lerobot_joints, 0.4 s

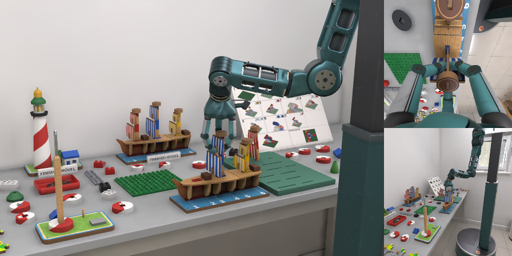R joints -69 7 93 -39 -96 -98, 264 300 915, -1 1 -100, -95 31 2, 8, tips 0 -11 151, 8 5 152, -15 9 152. Torso joints 835. Base. Camera -1066 794 1342, 92 -29 -25, -29 -96 1
{"j1.pos": -69.3, "j2.pos": 7.1, "j3.pos": 93.0, "j4.pos": -39.3, "j5.pos": -95.8, "j6.pos": -98.4, "grip.pos": 6, "thumb_x.pos": 0.0, "thumb_y.pos": -11.1, "thumb_z.pos": 150.9, "index_x.pos": 7.9, "index_y.pos": 4.6, "index_z.pos": 151.9, "middle_x.pos": -14.8, "middle_y.pos": 8.6, "middle_z.pos": 152.4, "t1.pos": 835.4, "forward.pos": 0.0, "left.pos": 0.0, "turn_left.pos": 0.0}

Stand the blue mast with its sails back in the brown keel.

{"j1.pos": -69.4, "j2.pos": 7.1, "j3.pos": 92.8, "j4.pos": -39.3, "j5.pos": -95.7, "j6.pos": -98.3, "grip.pos": 24, "thumb_x.pos": 0.0, "thumb_y.pos": -27.2, "thumb_z.pos": 151.5, "index_x.pos": 25.1, "index_y.pos": 14.3, "index_z.pos": 151.5, "middle_x.pos": -27.2, "middle_y.pos": 16.1, "middle_z.pos": 151.9, "t1.pos": 835.5, "forward.pos": -0.1, "left.pos": 0.0, "turn_left.pos": 0.0}
